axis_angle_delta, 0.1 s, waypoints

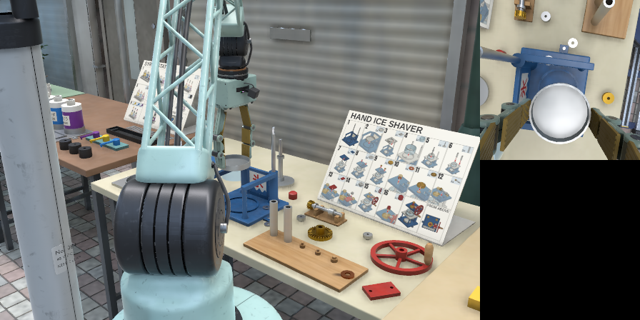R 499 -605 174, 2 0 -100, 1 100 0, 99. Base. Camera -507 412 686, 65 -68 -35, -73 -69 -3

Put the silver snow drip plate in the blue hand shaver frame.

position: -1.7 -0.3 -4.0; rotation: -0.12 0.99 -0.01 1.5; gripper: 8.9
